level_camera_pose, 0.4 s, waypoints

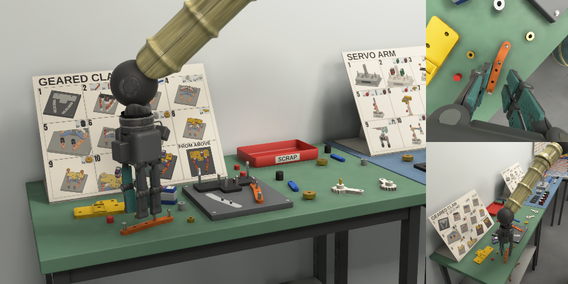R -149 377 1056, 0 100 0, 63 0 -78, 30. Base. Camera 1188, -1 24 97, 100 4 0
R463594514500600500563500422030 B500500500

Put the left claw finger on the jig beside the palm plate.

R462602515
